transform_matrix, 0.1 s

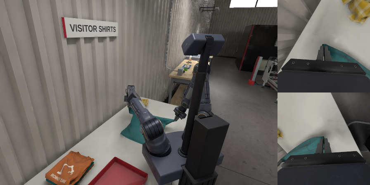R 373 -207 132, 34 8 -94, -92 -20 -35, 5. L 750 135 132, 22 2 -97, -28 -96 -9, 2. Base. Camera -596 562 889, 86 -34 -39, -35 -93 4
right matrix: 0.215 -0.917 0.337 0.373 -0.977 -0.200 0.078 -0.207 -0.004 -0.346 -0.938 0.132; gripper: 0.005
left matrix: 0.935 -0.276 0.223 0.750 -0.288 -0.957 0.023 0.135 0.208 -0.086 -0.974 0.132; gripper: 0.002
base: 0.000 0.000 0.000

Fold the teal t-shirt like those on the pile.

right matrix: 0.215 -0.917 0.337 0.370 -0.977 -0.203 0.071 -0.204 0.003 -0.345 -0.939 0.144; gripper: 0.006
left matrix: 0.937 -0.278 0.211 0.748 -0.289 -0.957 0.024 0.138 0.195 -0.084 -0.977 0.144; gripper: 0.000
